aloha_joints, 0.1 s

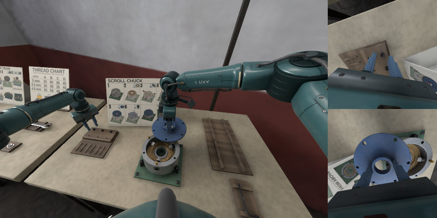R joints 106 11 -111 82 -72 76 -21, 486 -15 157, 0 -1 -100, -100 6 -1, 58. L joints 79 48 -89 55 88 -80 59, 564 431 53, 0 0 -100, 79 -62 0, 33. Torso joints 430. Base. Camera 117 2 522, 80 2 -60, 2 -100 0
[1.381, 0.840, -1.551, 0.959, 1.537, -1.398, 1.024, 0.30, 1.858, 0.197, -1.938, 1.440, -1.249, 1.319, -0.364, 0.53, 0.430, 0.000, 0.000, 0.000]

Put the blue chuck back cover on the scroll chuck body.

[1.379, 0.842, -1.551, 0.964, 1.537, -1.396, 1.026, 0.30, 1.865, 0.201, -1.936, 1.447, -1.246, 1.321, -0.361, 0.44, 0.431, 0.000, 0.000, 0.000]
